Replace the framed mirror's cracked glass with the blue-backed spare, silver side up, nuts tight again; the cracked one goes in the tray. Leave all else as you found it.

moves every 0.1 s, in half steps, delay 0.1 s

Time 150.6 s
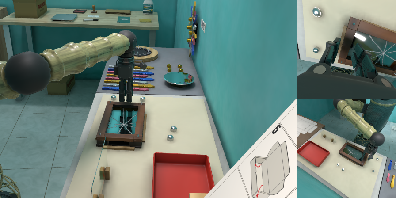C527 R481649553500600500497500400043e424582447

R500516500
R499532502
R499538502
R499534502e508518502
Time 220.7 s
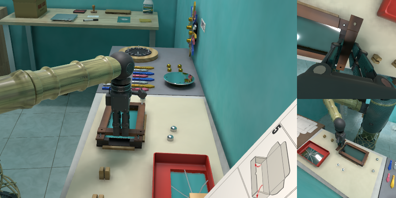C527 R482647485500600500497500400027e400581396

hold
R500500500
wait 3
R494498513
R492500525
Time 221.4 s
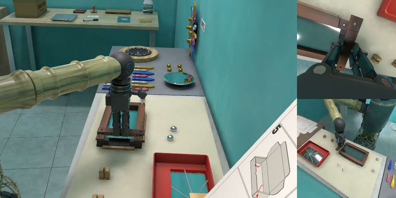C527 R482647485500600500497500400027e400581396

R490510532
R491518527
R493518515
R499514506
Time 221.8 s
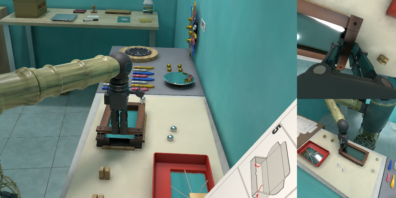C527 R480650491500600500497500400027e402581399

R499512502
R500512500
R500510500
R500510500
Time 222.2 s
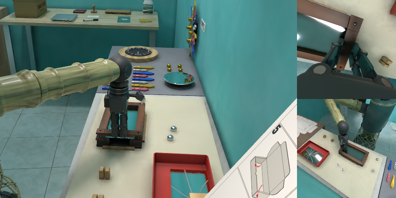C527 R480653491500600500497500400027e402581399

R499508502
R499502502
hold
hold
R498500499
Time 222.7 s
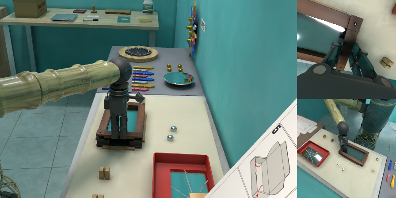C527 R480654491500600500497500400027e402582399

R497504498
R498508499e502510497
R500512500
R500512500
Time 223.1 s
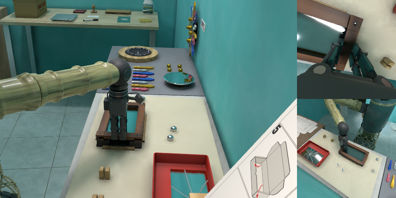C527 R480655491500600500497500400027e402583399

R498508499
hold
hold
R500502500499500502516
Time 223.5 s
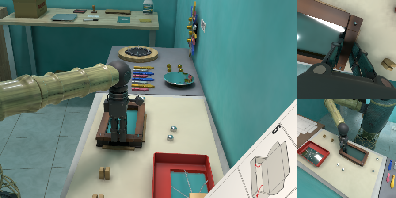C527 R480657490500600500497500400027e403584398

hold
R499500502500500500500
hold
R500496500
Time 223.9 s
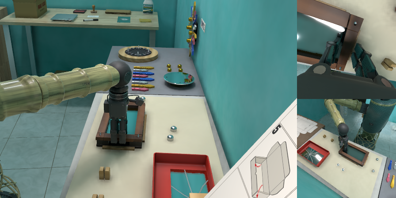C527 R480657490500600500497500400043e403584398

R502482501
R500464500
R499448502
R497444505500498500497e495484504
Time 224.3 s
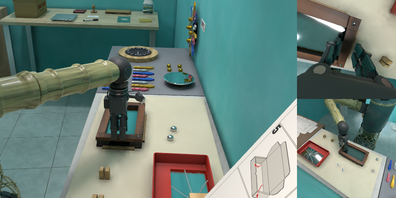C527 R480652490500600500497500400043e402582399

R494466529500494500500
R492490556500492500495
R488500589500490500500e530488555
R483500609500488500497e537490569
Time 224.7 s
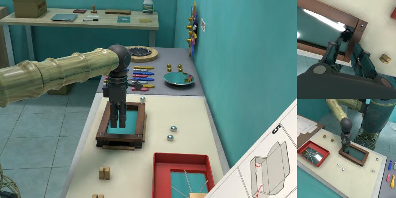C527 R478645499500600500502500400038e403578403

R481500617500488500500e539488578
R480500619500488500500e537488581
R481500617500488500500e535492585
R482500615500490500500e533494585
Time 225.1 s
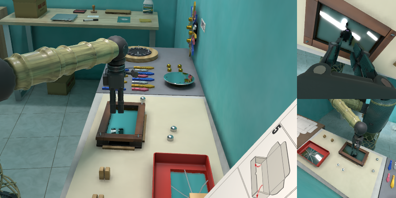C527 R474645525500600500511500401035e411576419

R482498615500490500500e530494586
R478500618500488500500e527496591
R481500617501488498500e522498591
R482500615503488499500e520500594
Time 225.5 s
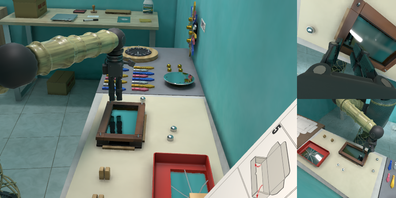C527 R470645551500600499520499402035e418574440

R482500615502490501500e517502595
R480504614500490500500e515508598
R483524593501488498500e513516578
R489544568501488498500e514524558
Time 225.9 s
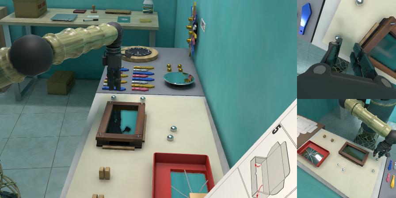C527 R466646576500600499528499404035e422575462

R495534535
hold
hold
hold
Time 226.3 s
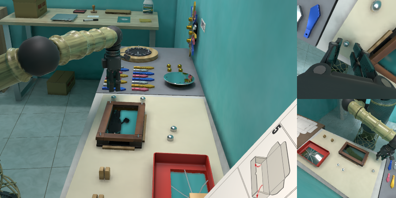C527 R465652582500600499532499405035e424578470

hold
hold
R500500500
hold
hold
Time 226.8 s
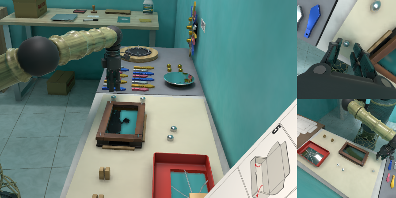C527 R465652582500600500532500405035e424578470

hold
R500520500500496500500
R502540501500492500500
R502548501
R500542500
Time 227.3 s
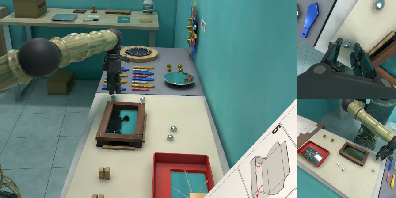C527 R465656582500600500534500406035e425580470

R498530499e508520498
R500520500
hold
hold
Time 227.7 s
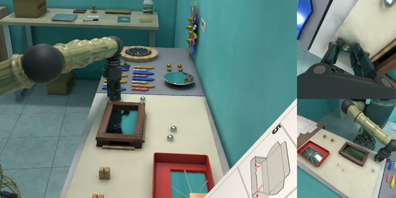C527 R465664582500600500535500406035e427584470

R499500502500500500481
hold
R500500500
hold
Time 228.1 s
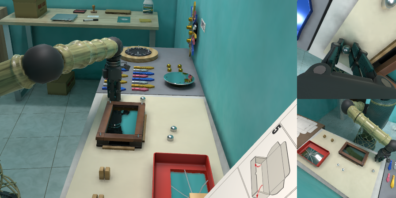C527 R465664582500600500535500406022e427584470

hold
hold
R500500500500500500510
R498500499500500500505
hold
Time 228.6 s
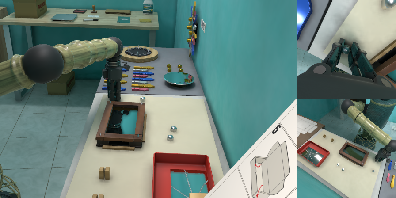C527 R465664582500600500535500406027e427584470

hold
hold
hold
R497498501500500500488
hold
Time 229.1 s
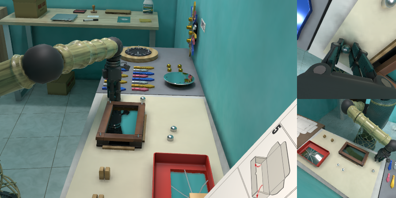C527 R465664582500600500535500406027e427584470

hold
R500500500
hold
R500500500500500500504
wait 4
R500474500500494500500
R499450497500488500500
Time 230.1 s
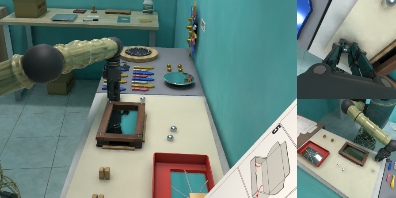C527 R465664582500600500535500406022e427584470

R496432479500486500500
R493428458500484500500e486472454
R490436435500484500500e487480433
R490452419500486500500e485482421
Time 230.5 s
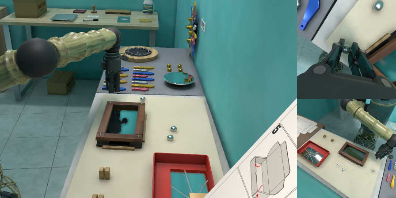C527 R464651578500600500545500411022e424578464

R489474414499486502500e485490416
R490492417499484502500e488502420
R491502429499484502500
R494502447499486502500
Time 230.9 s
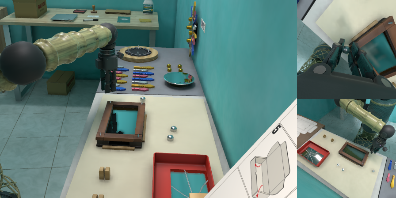C527 R462644560500600500555500416022e421576446

R497500475
R498500492
hold
hold
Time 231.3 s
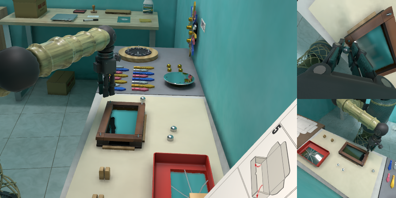C527 R461644553500600500560500420022e419576440

hold
hold
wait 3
R507500504500496500500
R515500507500492500500
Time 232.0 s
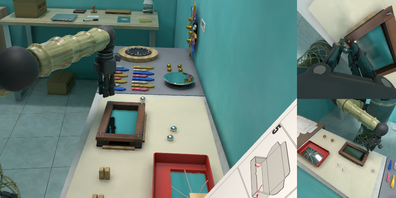C527 R461644552500600500560500420022e419576440

R519510507500492500500
R516522508500494500500
R509526505
R502522501e507514500
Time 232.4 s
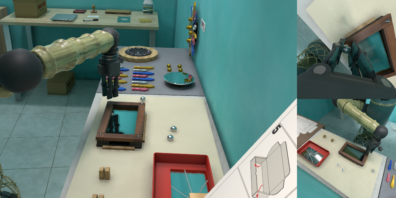C527 R465648554499600500564500423022e421578442

R498514499e505512496
R500510500
R499510502
R499510502
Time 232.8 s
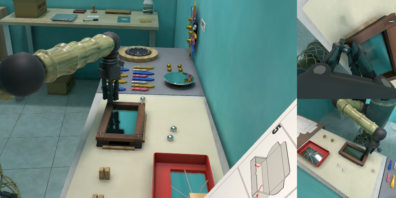C527 R465651554500600500564500423022e422581442

hold
hold
hold
hold
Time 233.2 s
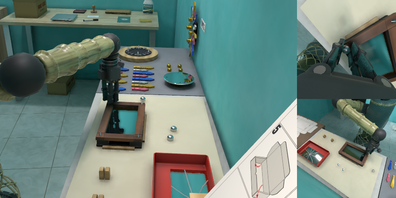C527 R465652554500600500564500423022e422581442

R500502500
R500504500500506500505
R499504502500544500500e495488504
R499500502501584498500
R499500502500600500500e486464512
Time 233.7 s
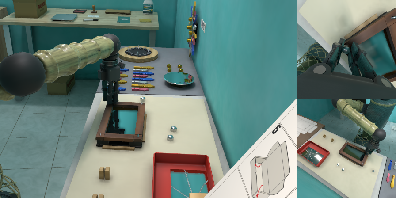C527 R465653554500600500553500415022e422580442

R499500502500604500500
R499500502500604500500e483462516
R500500504500604500500
R500500504500606500500e480460521
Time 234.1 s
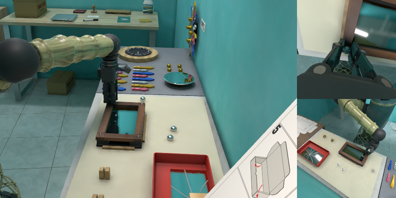C527 R465653553500600500478500403022e418572445

R500500504501610498500
R500500504501608498500e476454525
R500500504501608498500
R501500505503610499500e471452532
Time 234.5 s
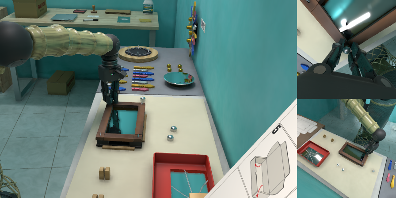C527 R465653553500600499413500450022e413562449

R501498505503610499500
R502498504501610498500e469454540
R502498504500612500500
R501498505500610500500
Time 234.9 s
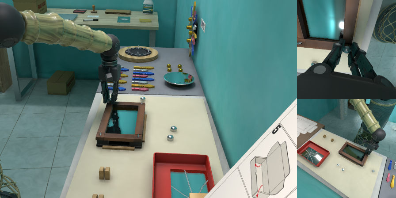C527 R465653553500600500405500531021e407552457

R501498505501610498500e461452553
R501498505499610497500
R501498505500610500500e458456561
R501498505500608500500
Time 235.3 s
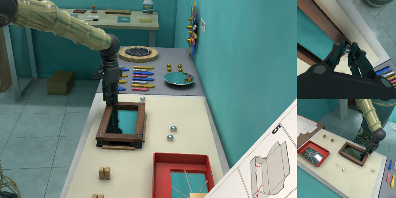C527 R465653553500600500450500587021e398541468

R501498505501608498500e455464566
R501498505501610498500
R501498505501610498500
R501498505501610498500e453476577
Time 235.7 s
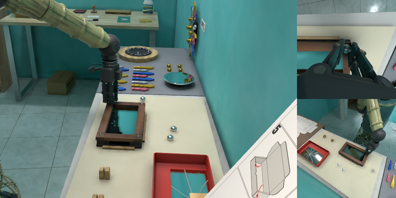C527 R465653553499600500541500591020e389534482

R501498505501608498500
R501498505501576498500
R501498505498534499500
hold
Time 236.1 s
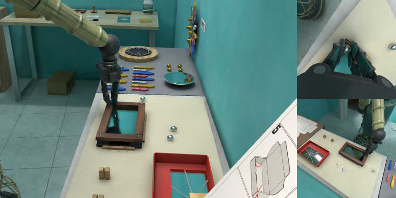C527 R465653553499600500589500545020e380530497

hold
R500500500500500500500
hold
hold
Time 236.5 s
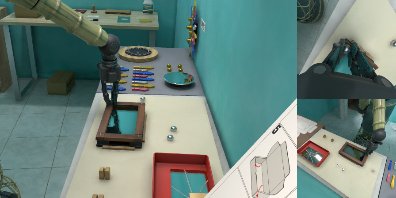C527 R465653553499600499593501537020e379530499

hold
R501498503503452499511
R501498505503404499500e542512427
R502498504500390500500
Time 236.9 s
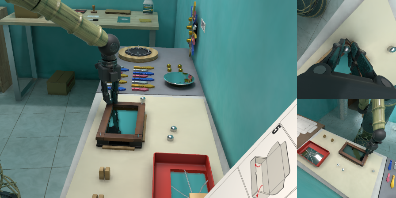C527 R465653554500600500581500559025e381530496

R502500501500390500500e548526421
R499500502500390500500
R499500497500390500500e547536426
R500500500500392500500
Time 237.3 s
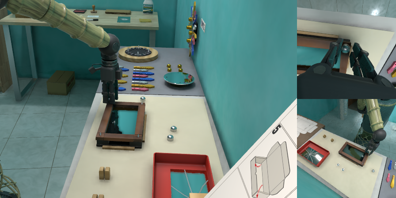C527 R465653554500600500509500600031e391535479

R499500502500392500500e546542436
R500500500500392500500
R501502498500394500500e542546446
R500500500500392500500
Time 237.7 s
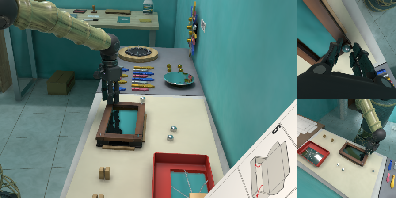C527 R465653554500600500433500574031e400544465

R499500502498390499500e539550456
R499500502498390499500
R500502500499392502500
R500500500499390502500e532552466
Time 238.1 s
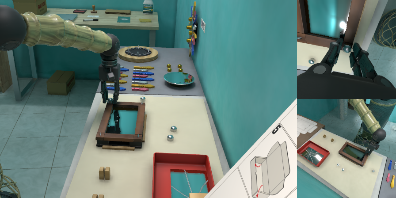C527 R465653554500600500400500500031e409554455

R500500500500390500500
R500502500500392500500e526548473
R499500502500392500500
R499500502500394500500e522544478
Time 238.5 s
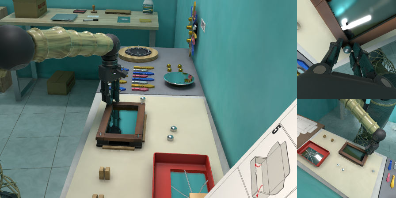C527 R465653554500600500426500433031e415565448

R500500500500394500500
R500502500500396500500e519542484
R499502502498398499500
R500500500498396499500e517540487
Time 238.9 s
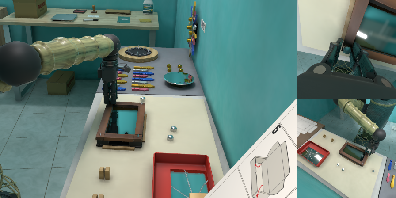C527 R465653554500600500508500400031e419574444

R500498500500398500500
R499502497500428500500
R497500498500472500486
R496500500500526500500e497496501
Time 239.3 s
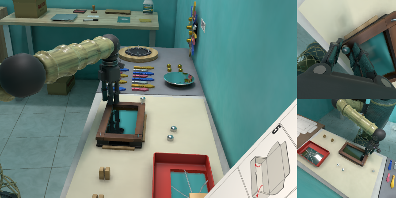C527 R465653554500600500564500423031e422581441

R500500500500574500500
R500500500500598500500e487468511
R500500500500604500500
R500500500502604501500e484462514
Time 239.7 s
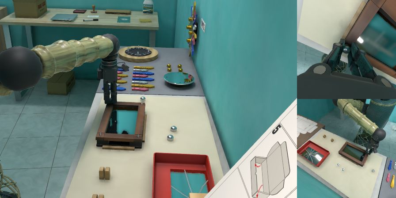C527 R465653553500600500514500401020e420577442

R500500500500606500500
R500500500500606500500e481458519
R500500500500608500500
R500500500500610500500e476456525
